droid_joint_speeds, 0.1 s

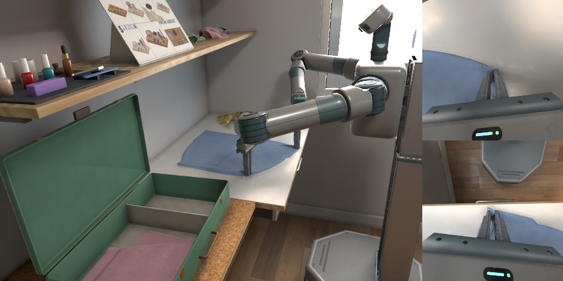R joints 96 33 -124 136 -110 66 -69, 396 -153 15, 1 0 -100, 9 100 0, 11. L joints 83 43 -101 112 78 -78 65, 545 210 15, 1 1 -100, 10 99 1, 11. Torso joints 689. Base. Camera 66 1488 738, 43 -82 -38, -90 -43 -7

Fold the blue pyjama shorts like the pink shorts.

[-0.02, -0.13, 0.02, 0.03, -0.04, 0.13, 0.25, 0.95, -0.01, 0.00, 0.02, -0.01, 0.03, 0.03, -0.01, 0.96, 0.000, 0.000, 0.000, 0.00]
